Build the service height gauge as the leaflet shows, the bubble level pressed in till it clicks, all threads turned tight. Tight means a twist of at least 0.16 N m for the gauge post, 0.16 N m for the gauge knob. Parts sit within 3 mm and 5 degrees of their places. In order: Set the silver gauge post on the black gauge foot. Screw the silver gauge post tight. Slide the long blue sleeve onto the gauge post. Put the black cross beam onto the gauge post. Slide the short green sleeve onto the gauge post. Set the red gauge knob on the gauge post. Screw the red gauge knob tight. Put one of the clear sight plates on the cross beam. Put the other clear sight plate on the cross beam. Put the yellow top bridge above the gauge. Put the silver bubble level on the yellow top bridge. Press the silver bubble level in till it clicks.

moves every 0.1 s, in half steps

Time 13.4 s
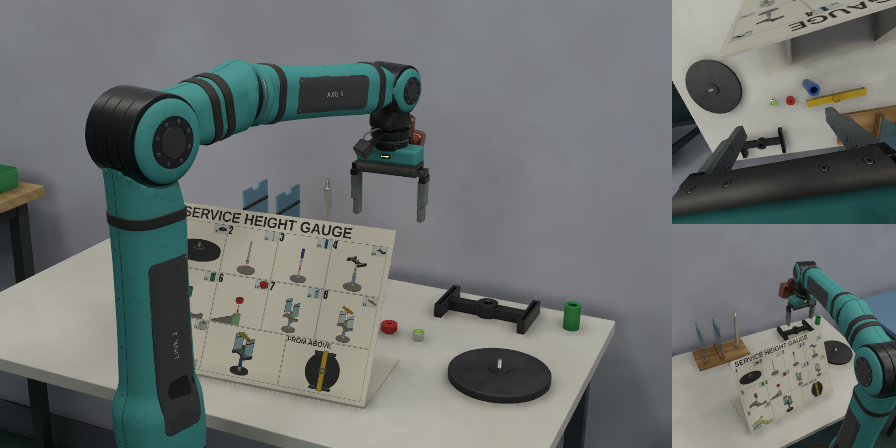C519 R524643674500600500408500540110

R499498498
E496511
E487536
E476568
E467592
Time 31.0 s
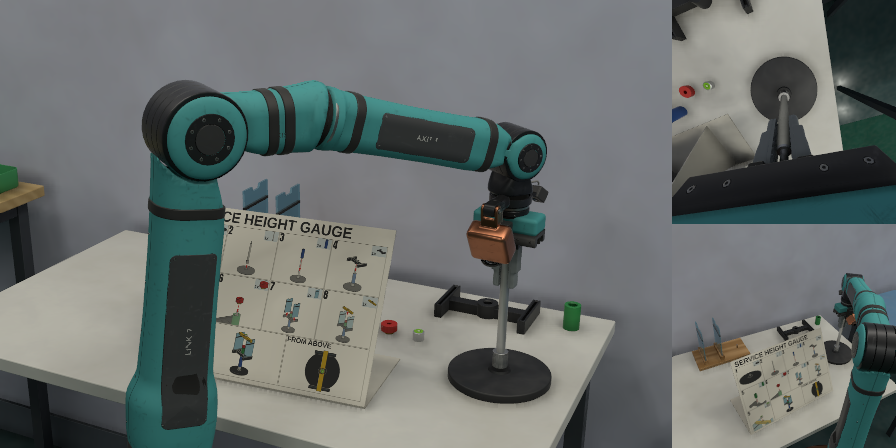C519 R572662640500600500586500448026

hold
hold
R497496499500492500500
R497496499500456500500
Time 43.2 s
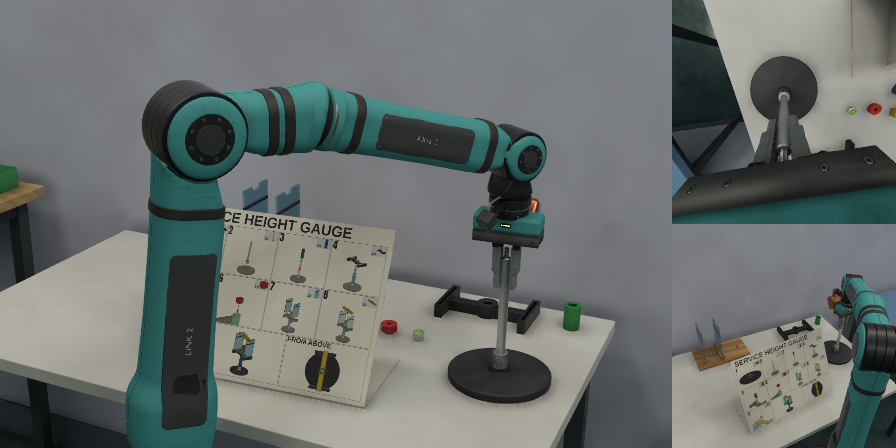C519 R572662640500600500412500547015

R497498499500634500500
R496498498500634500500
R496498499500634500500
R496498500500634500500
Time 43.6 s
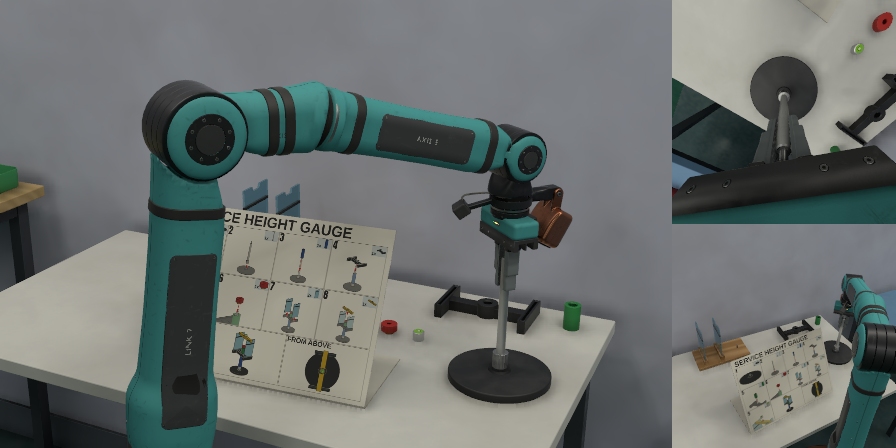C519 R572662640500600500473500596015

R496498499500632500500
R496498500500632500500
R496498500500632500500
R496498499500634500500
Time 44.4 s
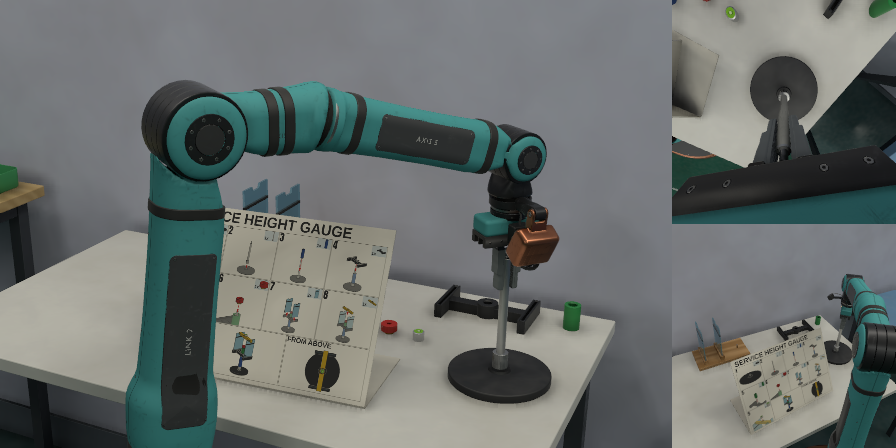C519 R572662640500600500597500525015

R496498501500632500500
R496498500500626500500
R496498501500588500500
R496498501500546500500
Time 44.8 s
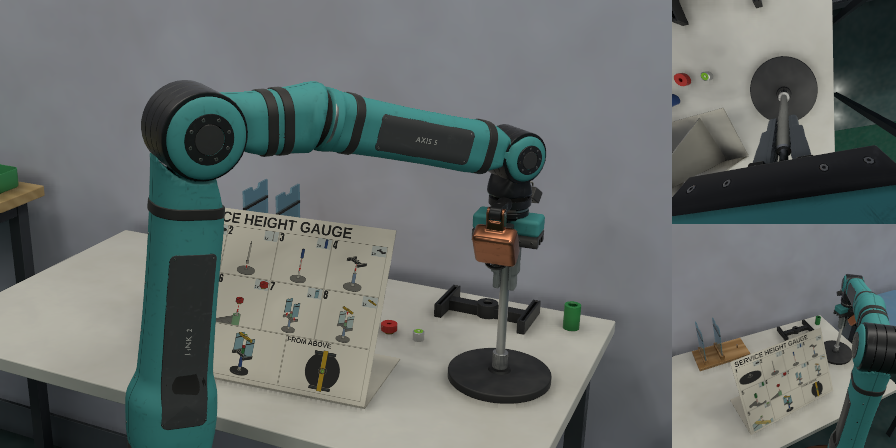C519 R571663640500600500589500454015

hold
hold
hold
R498498501500500500513
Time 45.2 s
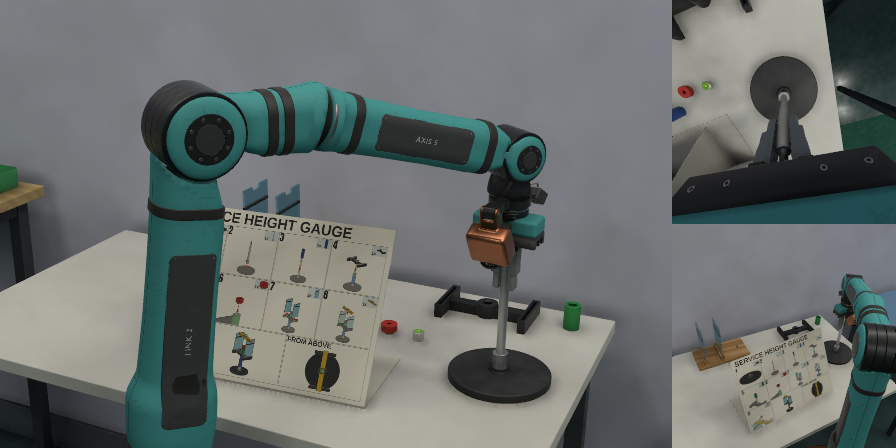C519 R571663640500600500586500448015

hold
hold
hold
R496496498500492500500
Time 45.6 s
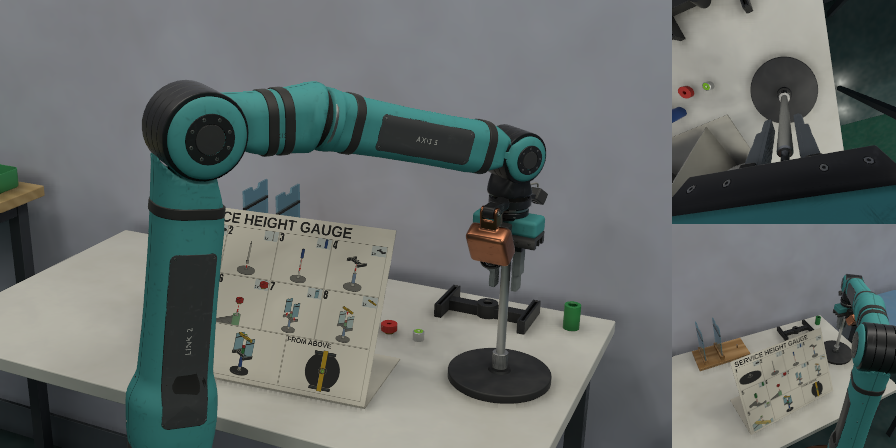C519 R571663640500600500586500448028

R496496498500454500500
R497496499500412500500
R497498499500380500500
R497498499500370500500
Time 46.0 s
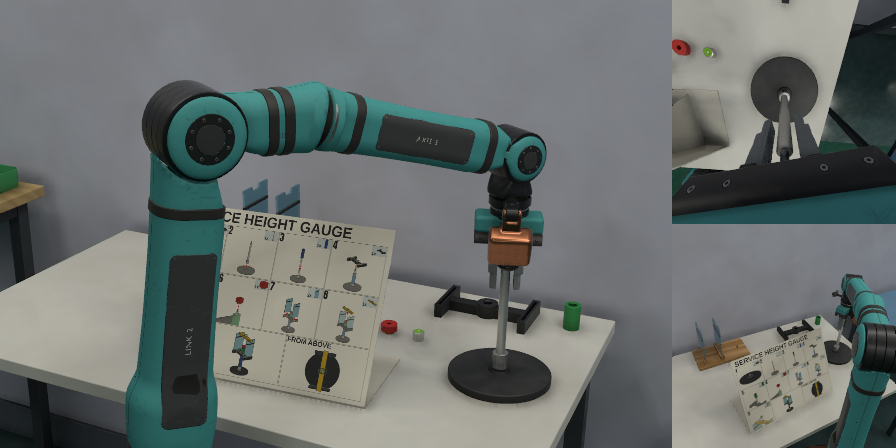C519 R571663640500600500600500496028

R498498498500366500500
R498496500500366500500
R498496499500366500500
R498498499501368498500
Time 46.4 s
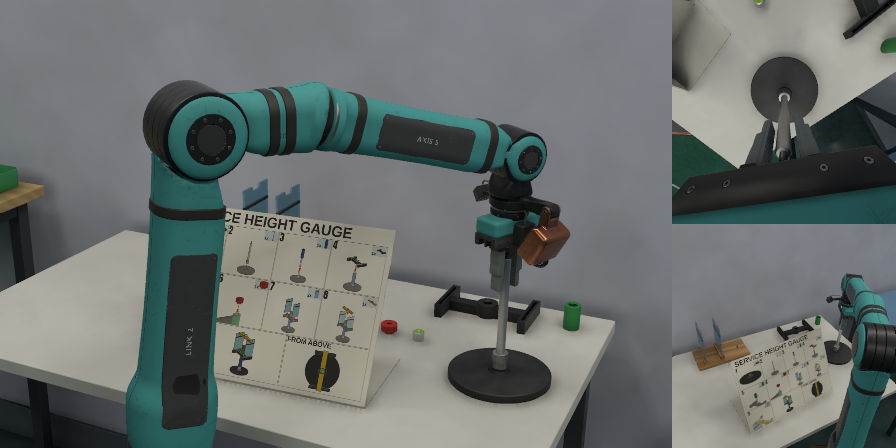C519 R571663640499600499572501569028

R497498498501368498500
R496498498502366499500
R497496499500366500500
R498496501500366500500
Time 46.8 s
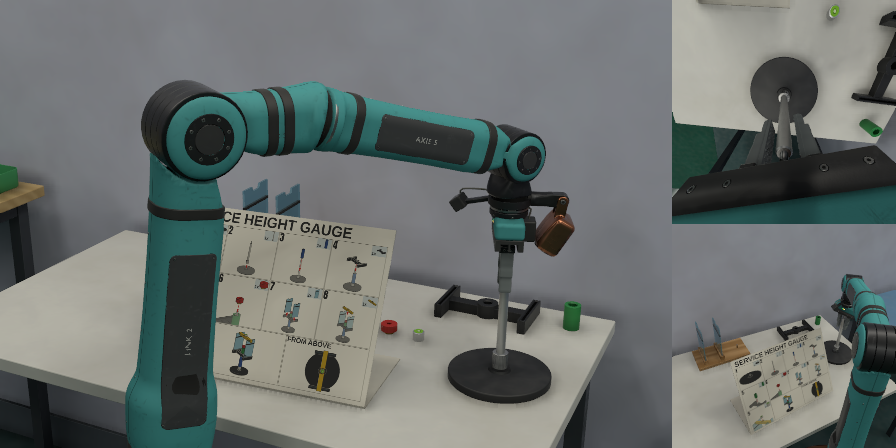C519 R571663640500600500501500600028

R498496500500368500500
R498498498500368500500
R499498498500368500500
R498498499500366500500
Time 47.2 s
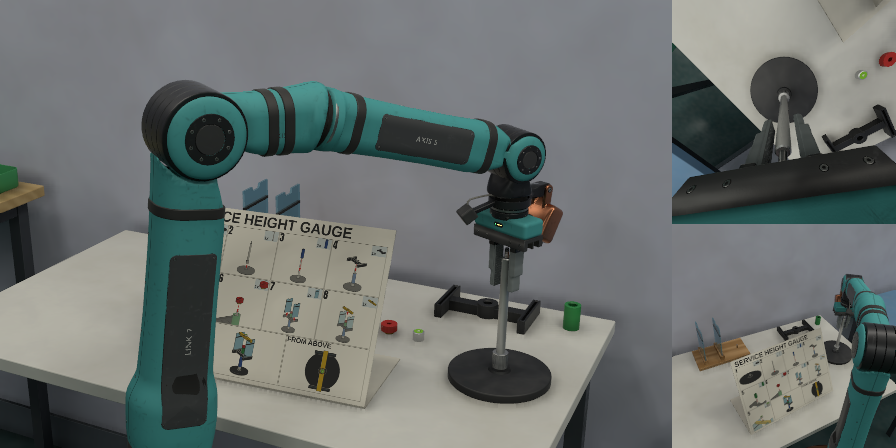C519 R571663640500600499430500571028

R498498499502366501500
R497496500501366502500
R497496499500366500500
R498496499500366500500
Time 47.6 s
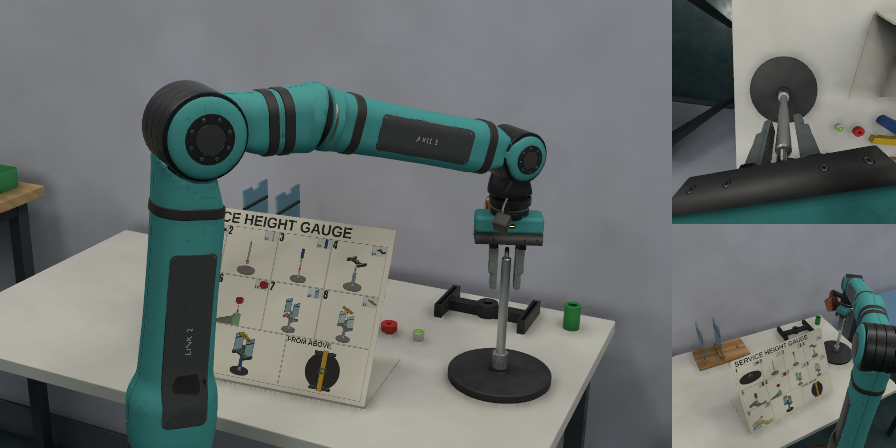C519 R571662640500600500400500499028

R498498498500368500500
R498498498500368500500
R498498499500368500500
R497496501500366500500
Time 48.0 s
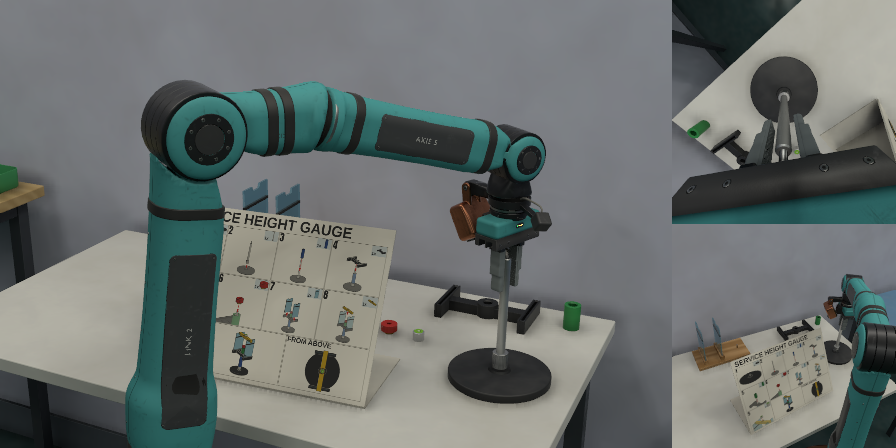C519 R571663640500600500431500428028

R497498500500366500500
R497498500500374500500
R497498499500412500500
R498496499500454500500
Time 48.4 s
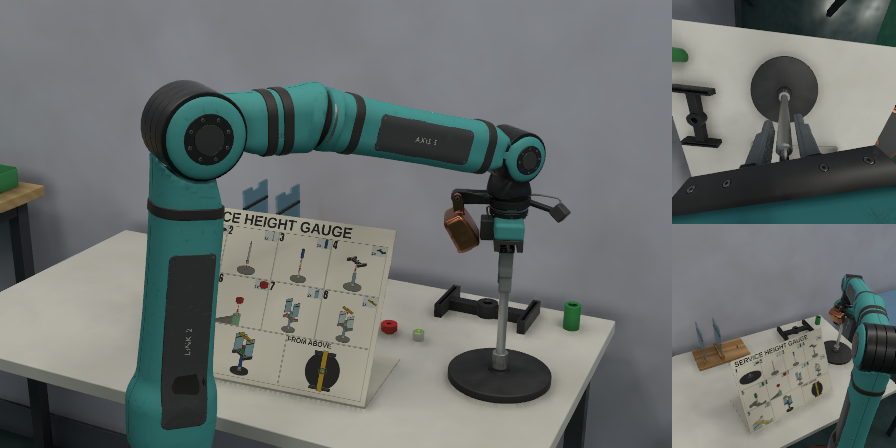C519 R571663640500600500491500400028

hold
hold
hold
R498498498500500500472
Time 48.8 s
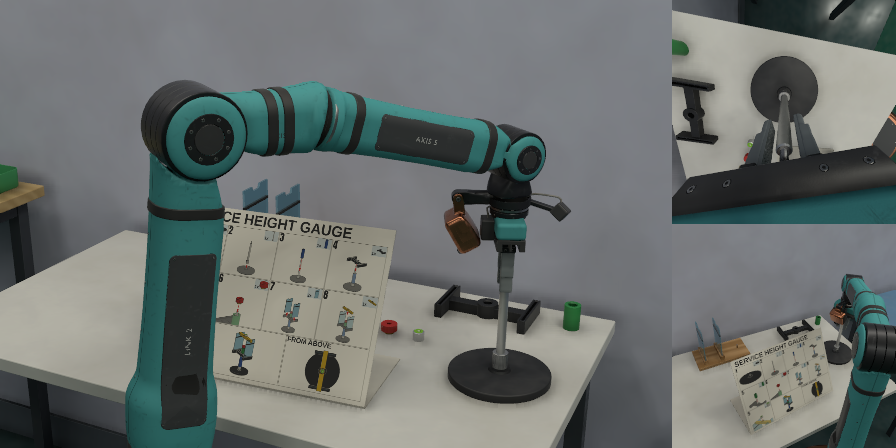C519 R571662640500600500493500400026

hold
hold
hold
R498498500500508500500
R498498500500544500500
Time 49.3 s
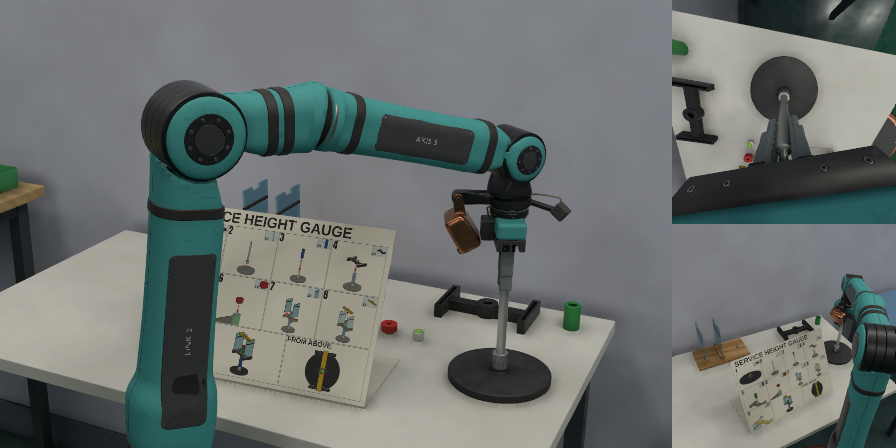C519 R571662640500600500493500400015

R498498500500588500500
R498498500500620500500
R498498499500632500500
R497498499500632500500
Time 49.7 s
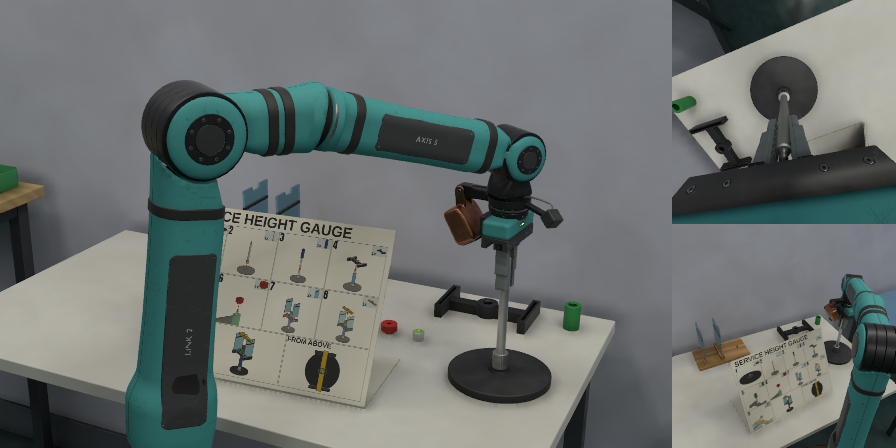C519 R571663640500600500438500422015

R497498500500634500500
R498498499500634500500
R496498498500634500500
R496498499500632500500
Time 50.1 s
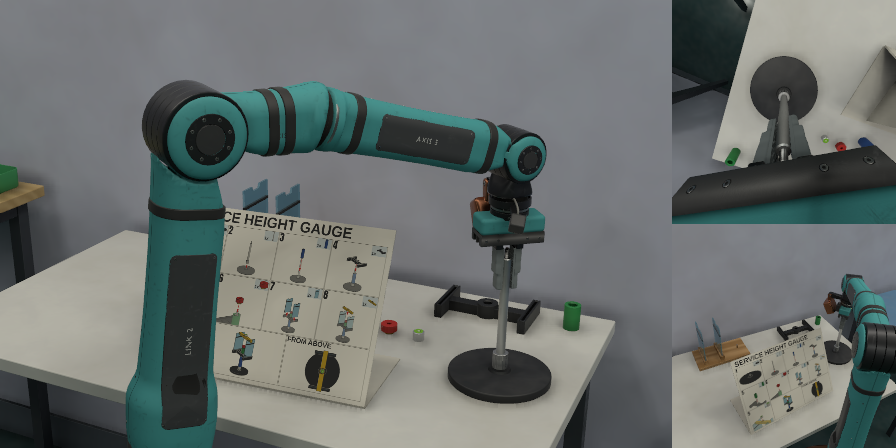C519 R572663640500600500401500490015

R496498498500632500500
R496498498500634500500
R496498499500634500500
R497498499500634500500
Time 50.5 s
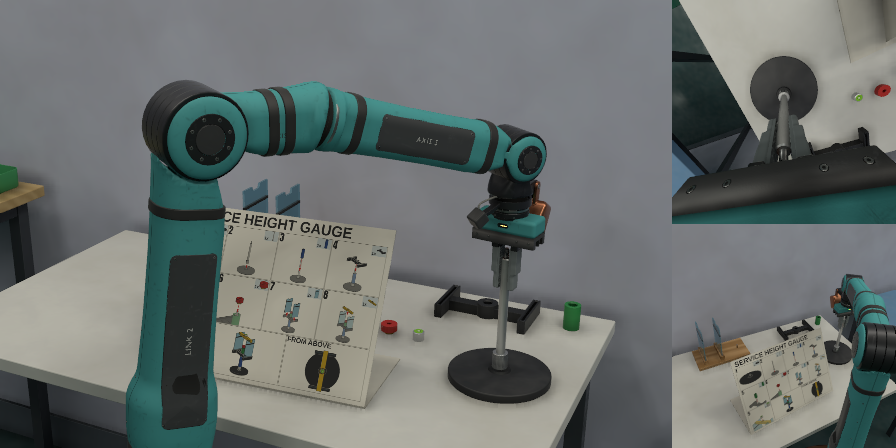C519 R572663640500600500423500564015

R496498498500632500500
R496498499500634500500
R496498500500634500500
R496498499500634500500
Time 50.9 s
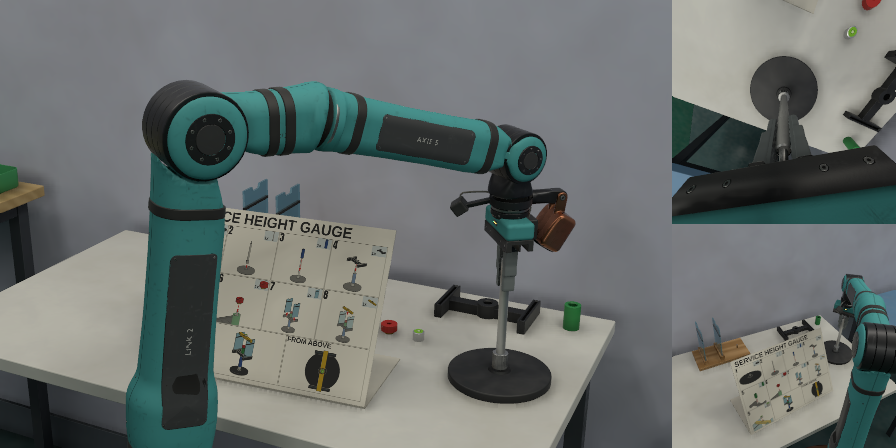C519 R572663640500600500492500600015

R496498500500632500500
R496498500500632500500
R496498499500634500500
R496498500500634500500
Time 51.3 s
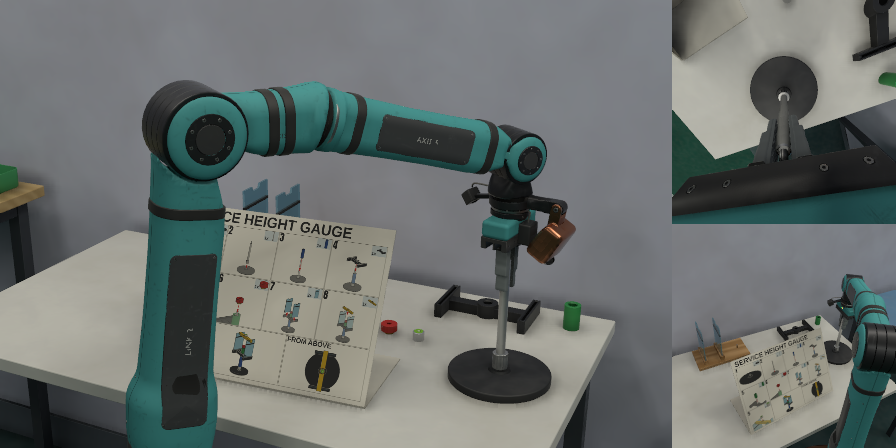C519 R572663640500600500566500575015

R496498501500634500500
R496498502500632500500
R496498500500632500500
R496498501500634500500
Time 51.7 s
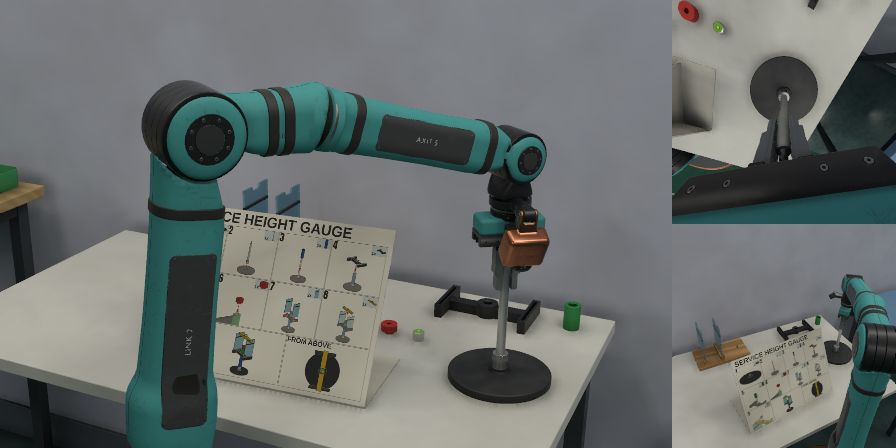C519 R571663640500600500600500506015

R496498500500626500500
R496498501500590500500
R496498501500546500500
hold
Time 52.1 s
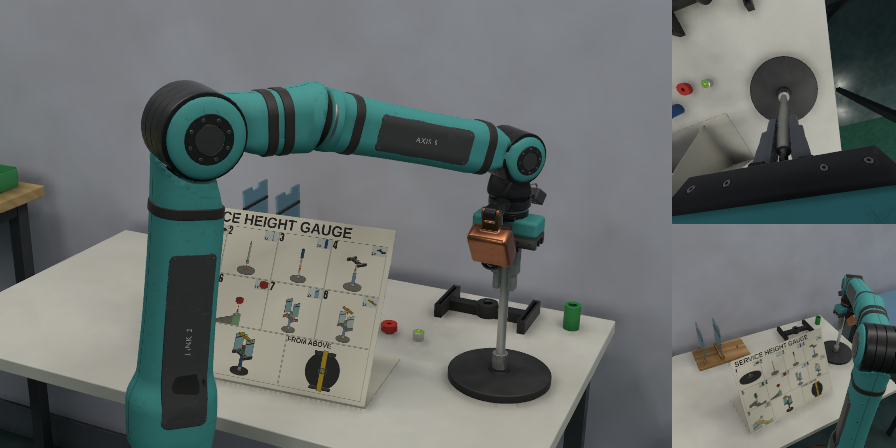C519 R571663640500600500586500449015

hold
hold
R498498501500500500513
hold
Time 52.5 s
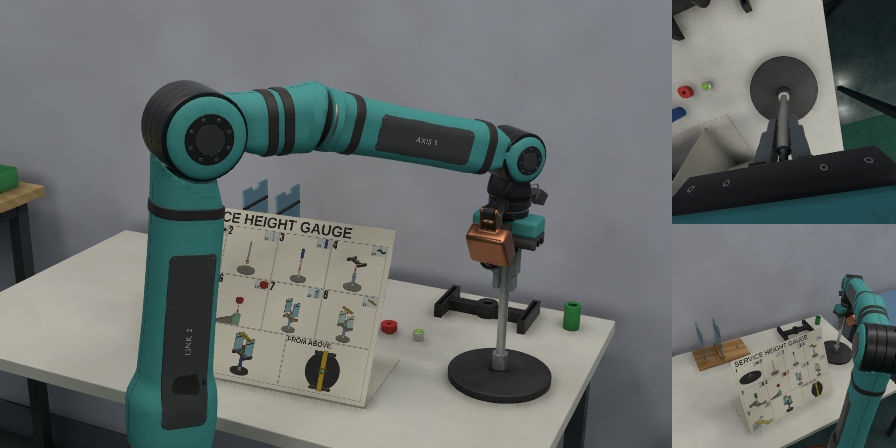C519 R571663640500600500585500448025

hold
R497498499500498500500
R496498498500492500500
R496498498500454500500
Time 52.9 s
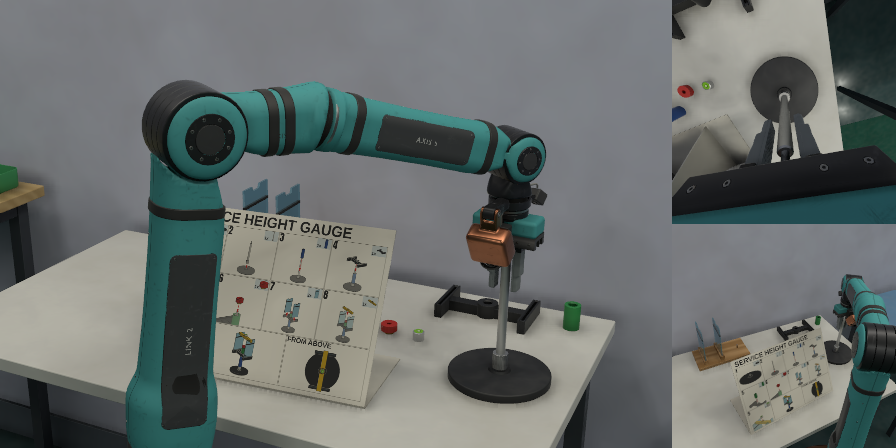C519 R571663640500600500587500450028

R497496499500412500500
R497496499500380500500
R497496499500370500500
R498498498500366500500
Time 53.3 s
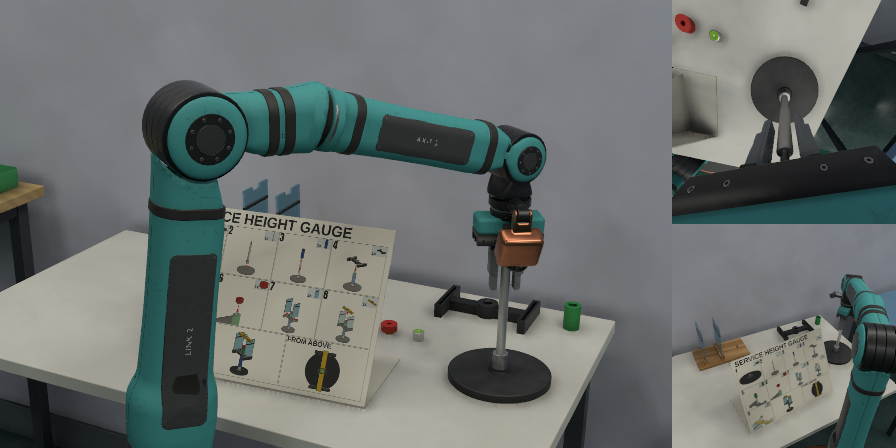C519 R571663640500600500599500516028

R498498500500366500500
R498498499500366500500
R498496499501368498500
R498496499501366498500
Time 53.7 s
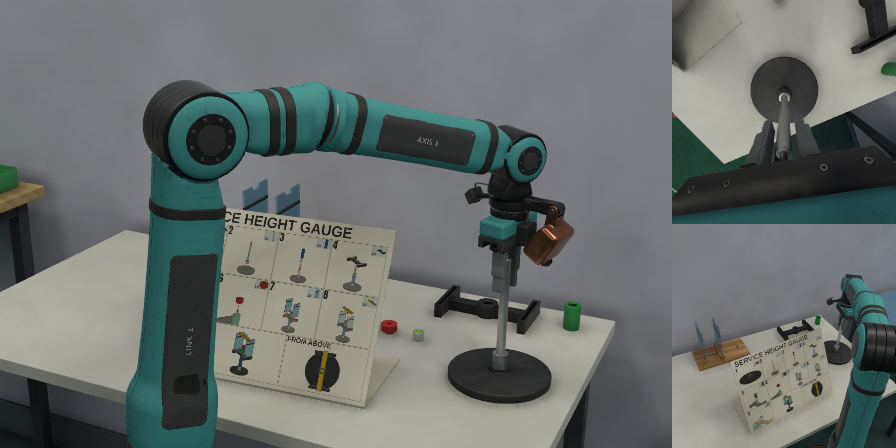C519 R571663640500600500558500582028

R499496498502366499500
R497498499500366500500
R497498499500368500500
R496498498500368500500
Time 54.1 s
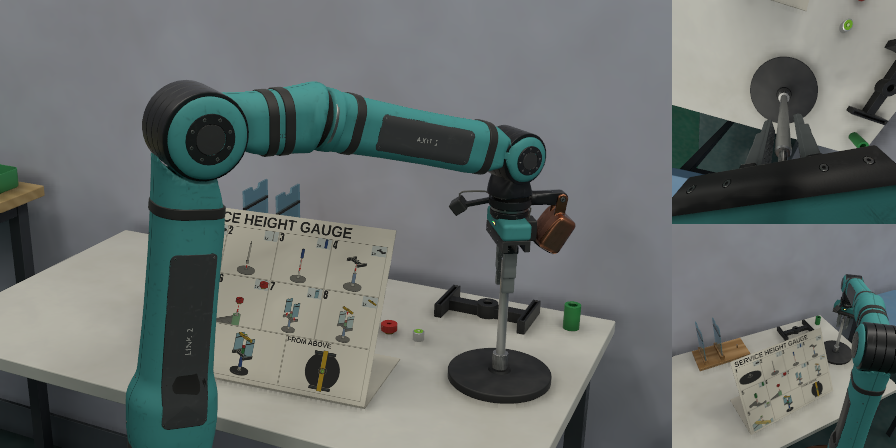C519 R571663640500600500482500598028

R498498498500368500500
R498496499500366500500
R498496499500366500500
R497496500502366501500
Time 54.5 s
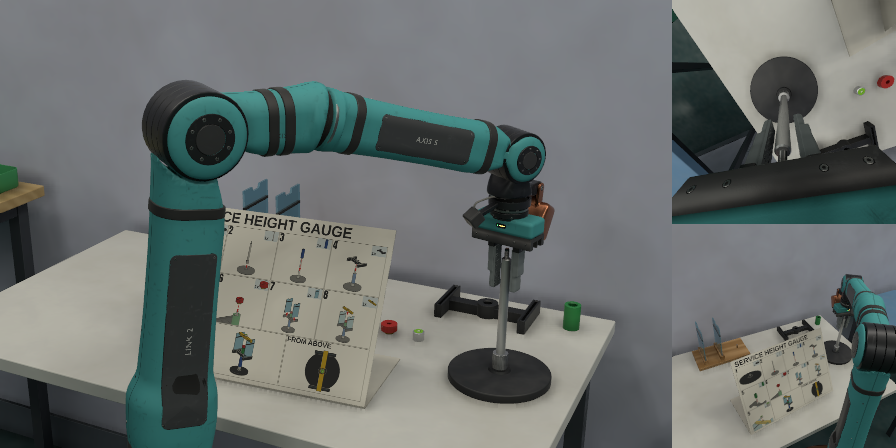C519 R571663640500600499417500555028

R497498500501368502500
R497498499500368500500
R498498499500366500500
R498496498500366500500
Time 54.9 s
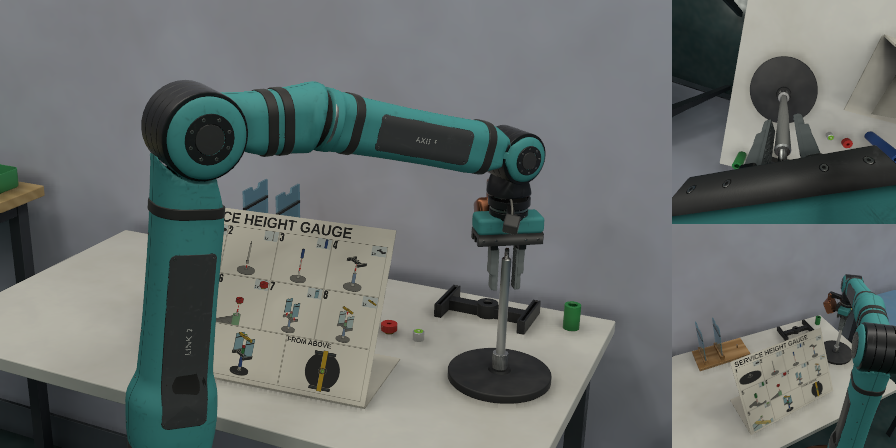C519 R571663640500600500402500479028

R498498498500366500500
R498498499500368500500
R498498499500368500500
R497496500500366500500
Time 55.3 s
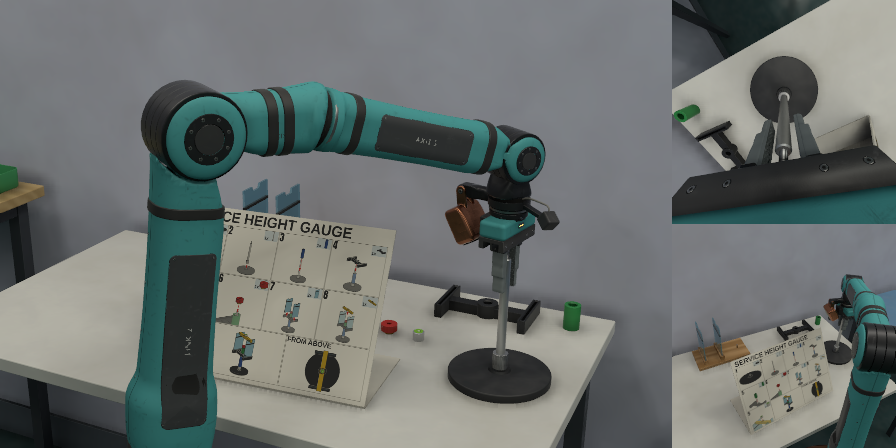C519 R571663640500600500446500416028

R499498498500374500500
R497498499500410500500
hold
hold
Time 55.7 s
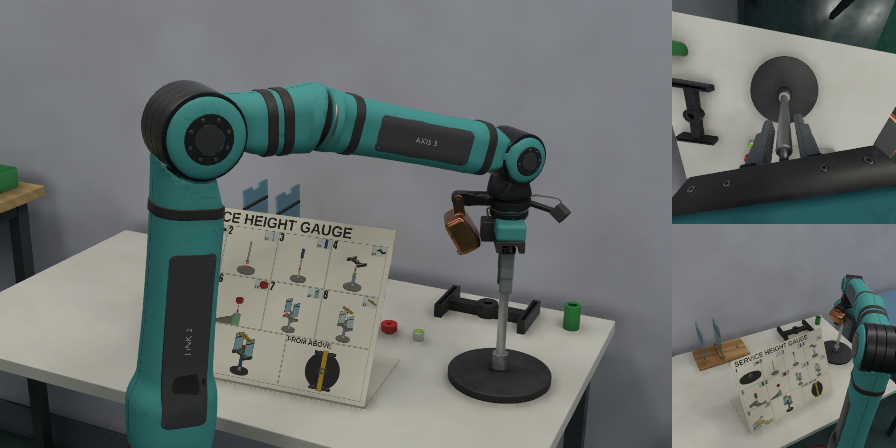C519 R571663640500600500493500400028

hold
R498496498500500500500
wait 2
R498498500500500500472
hold
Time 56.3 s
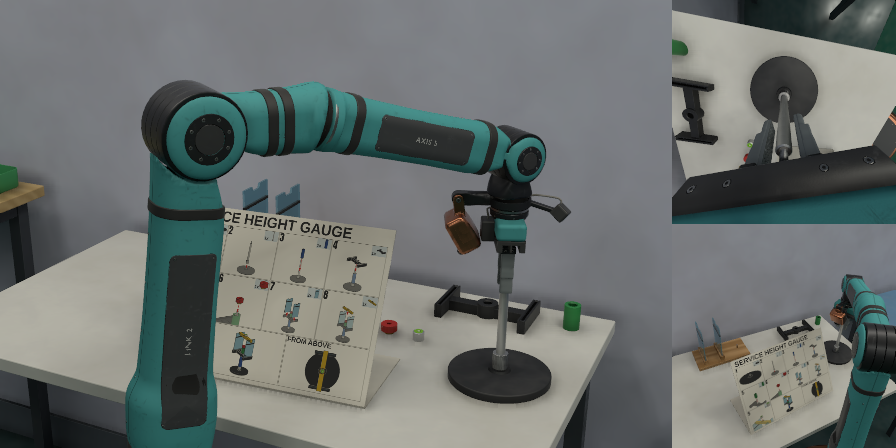C519 R571663640500600500493500400022

hold
hold
R498498500500508500500
R498498500500546500500
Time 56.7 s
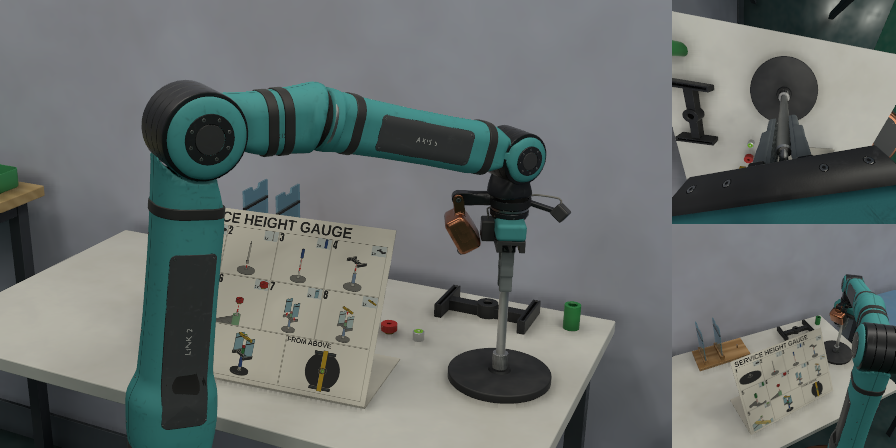C519 R571663640500600500491500400015

R498498500500590500500
R498498498500624500500
R498498499500636500500
R497498499500638500500
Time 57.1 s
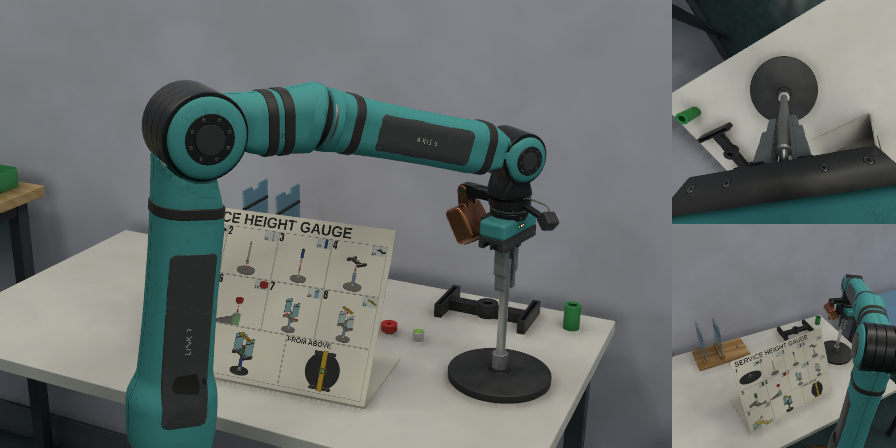C519 R571663640500600500429500430015

R497498500500638500500
R497498500500638500500
R496498498500638500500
R496498499500638500500
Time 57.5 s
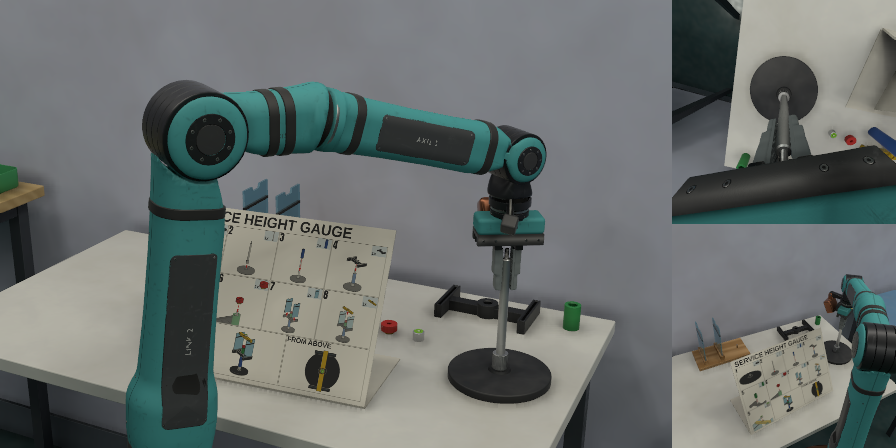C519 R571663640500600500400500505015

R496498498500638500500
R496498499500638500500
R497498499500638500500
R497498499500638500500
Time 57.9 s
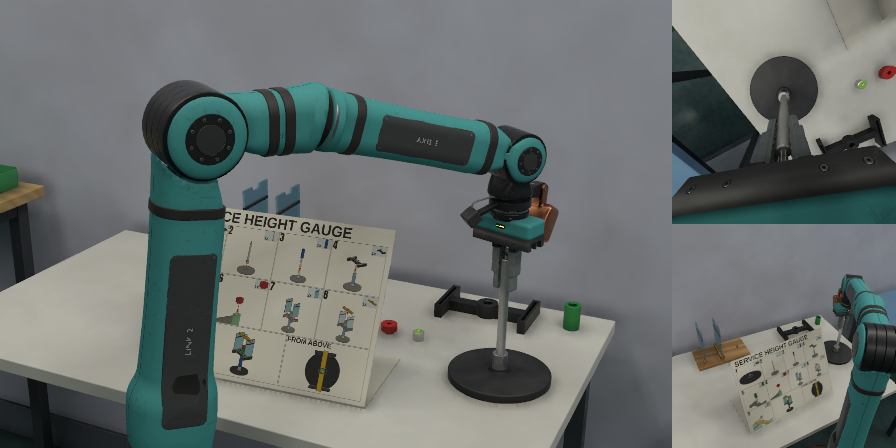C519 R572663640500600500436500577015

R496498499500638500500
R496498499500638500500
R496498500500638500500
R496498499500638500500
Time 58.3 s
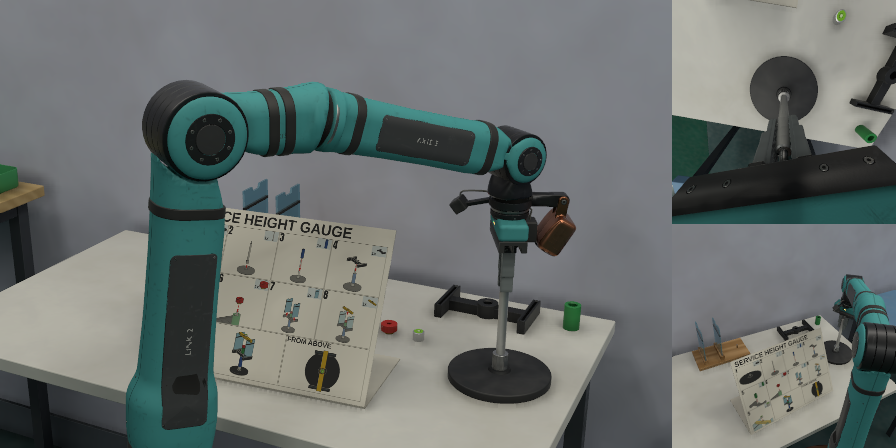C519 R572663640500600500513500599015

R496498500500638500500
R496498499500638500500
R496498500500638500500
R496498501500638500500
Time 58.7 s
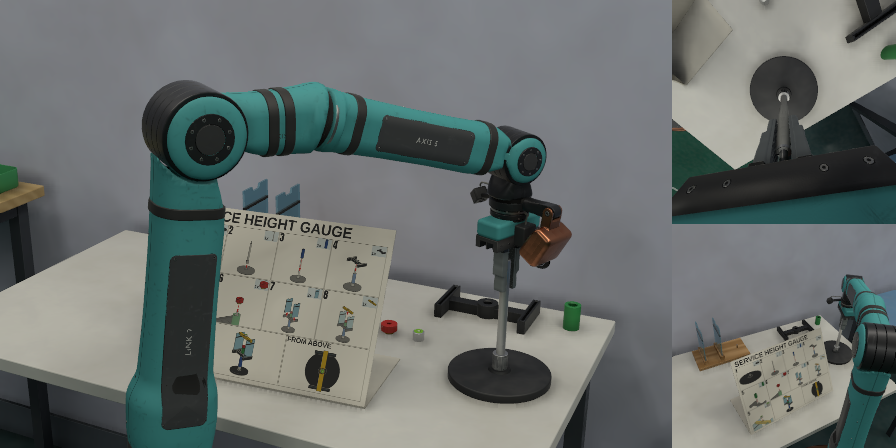C519 R572663640500600500581500558015

R497498500500638500500
R497498501500638500500
R496498501500632500500
R496498500500594500500
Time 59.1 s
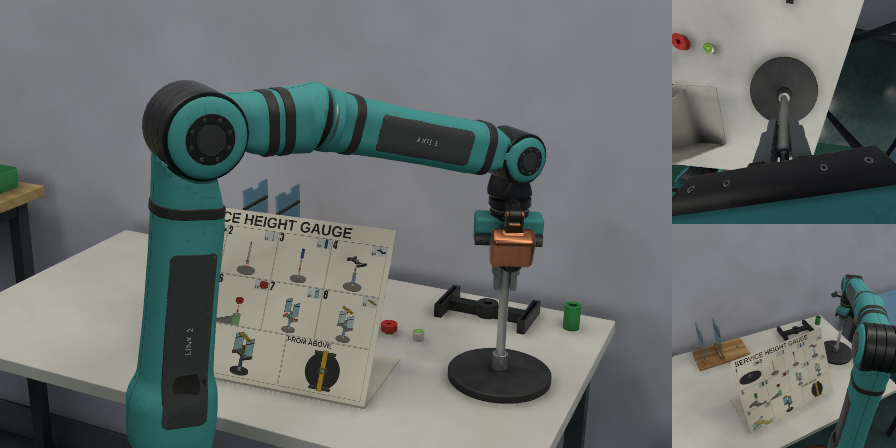C519 R571663640500600500598500483015

R496498498500550500500
hold
hold
hold
R495498497500502500519
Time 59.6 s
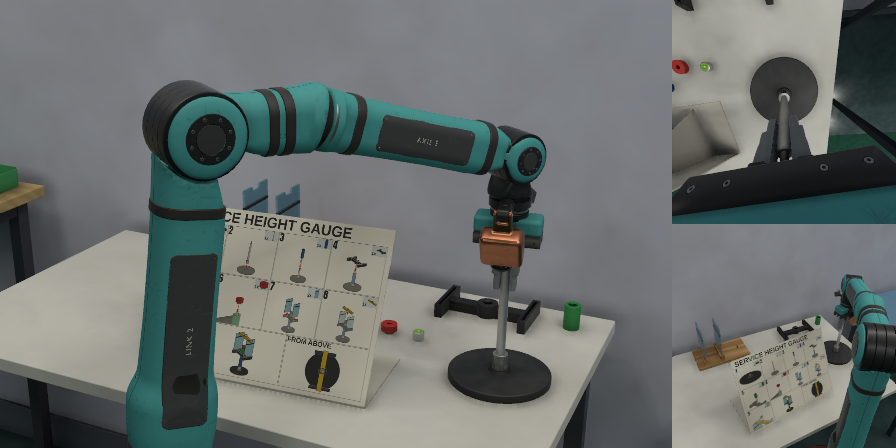C519 R572663640500600500596500470015

hold
hold
hold
hold
hold
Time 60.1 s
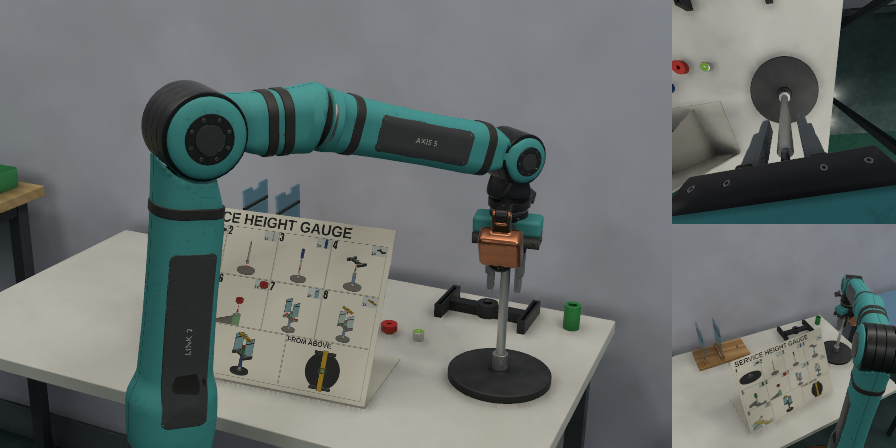C519 R571663640500600500595500470034

R498486501
R498472501
R497444499
R497422499
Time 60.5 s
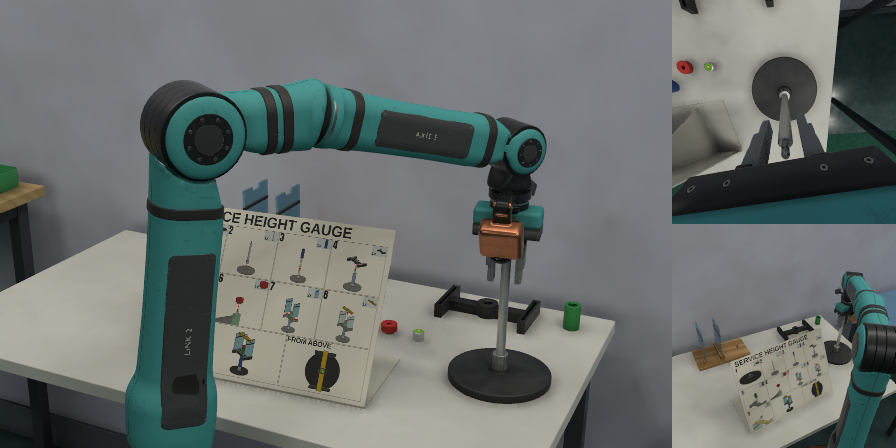C519 R571658640500600500595500470034

R497404499
R497402503500498500519
R490416516502496499500
R481438533504490499500
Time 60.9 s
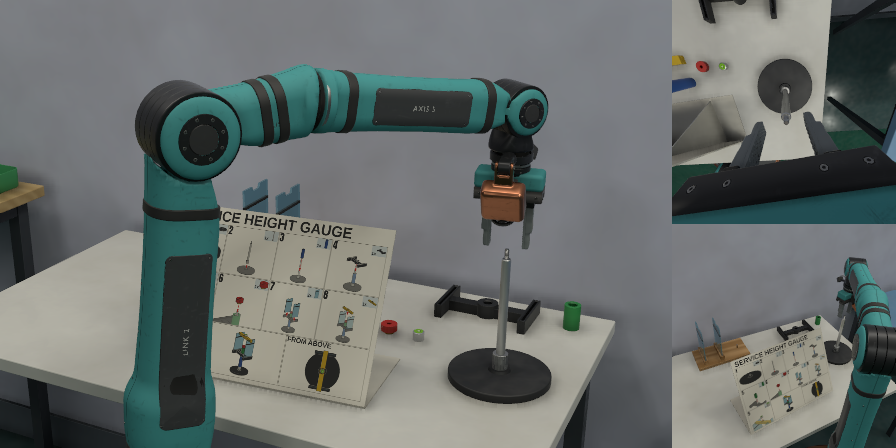C519 R571643642500600500596500471053

R465464561508476500500
R450486586514458498500
R437504599520436499500
R430518601526420499500
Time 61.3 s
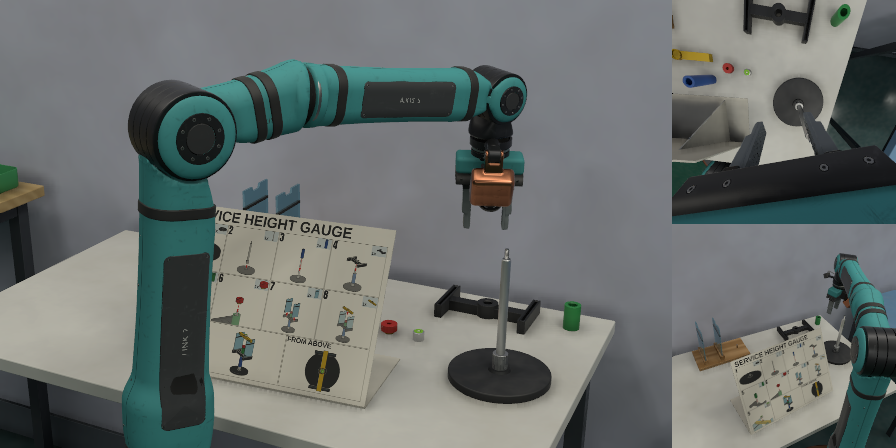C519 R563641656500600508600500497053

R424526595530410503500
R423532587532408507500
R419536581532406512500
R415540574531406516500
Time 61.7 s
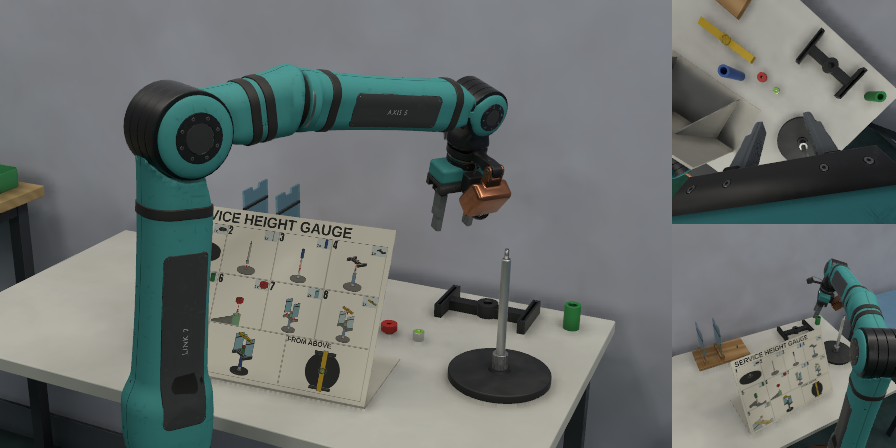C519 R550646671487597522587500550053

R411542566526406519500
R408544559523406523500
R404546548520406526500
R400548540517406530500
